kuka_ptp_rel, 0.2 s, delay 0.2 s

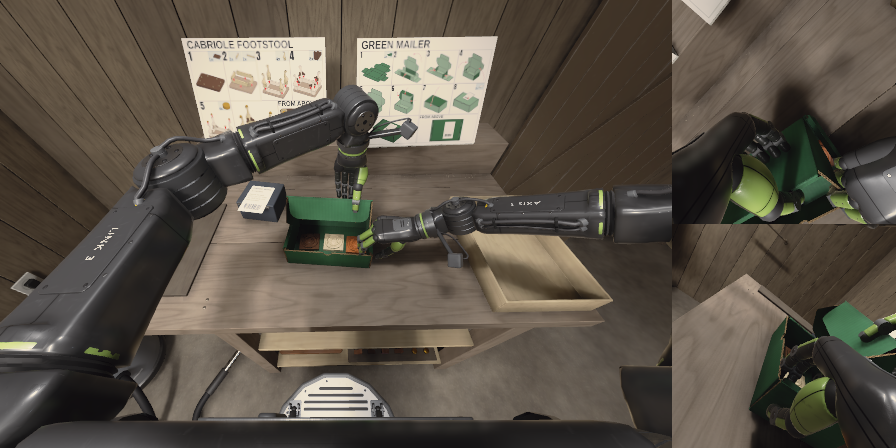R joints 100 48 -131 104 -6 26 77, 426 -94 917, 5 36 -93, 7 93 36, 28, tips 15 26 124, 24 71 125, 6 68 125, -10 40 64, -22 40 59. L joints 90 3 -81 68 79 -93 59, 507 -51 1019, -46 3 -89, -88 6 46, 47, tips 14 -16 124, 21 -78 126, 4 -78 125, -13 -79 122, -28 -81 110. Torso joints 438. Base. Head 0 49. Camera 101 -2 1405, 66 0 -75, 0 -100 0

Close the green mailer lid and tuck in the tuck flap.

R: PTP_REL {A1 3.12, A2 1.61, A3 -0.95, A4 2.06, A5 -1.53, A6 0.64, A7 2.63}
R: GRIP(27.4)
L: PTP_REL {A1 0.03, A2 -0.06, A3 0.00, A4 -0.10, A5 0.02, A6 -0.02, A7 -0.04}
L: GRIP(31.6)
L: SET_thumb({thumb_x 0.0, thumb_y 1.0, thumb_z -0.1})
